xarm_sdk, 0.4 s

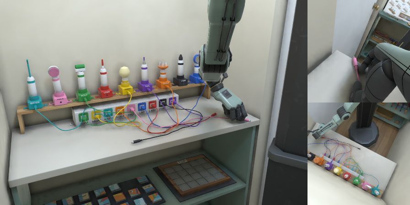R 194 -570 2, -12 -24 -96, -89 45 0, 15, tips 22 32 129, 23 80 131, 8 53 89, -14 49 80. Base. Camera -127 633 533, 51 -79 -35, -84 -54 -2
arm.set_servo_cartesian([194.2, -570.3, 2.1, 179.9, -15.8, -116.5])
arm.set_gripper_position(110)
arm.move_thumb(22.0, 32.4, 128.7)
arm.move_index(22.9, 80.5, 130.9)
arm.move_middle(8.2, 52.5, 89.1)
arm.move_ring(-13.6, 48.6, 79.8)
base.move(0.0, 0.0, 0.0)

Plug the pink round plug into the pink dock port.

arm.set_servo_cartesian([194.7, -570.8, -5.2, 180.0, -15.8, -116.5])
arm.set_gripper_position(109)
arm.move_thumb(22.0, 32.2, 128.7)
arm.move_index(22.5, 80.4, 130.8)
arm.move_middle(8.2, 52.5, 89.2)
arm.move_ring(-13.6, 48.6, 79.9)
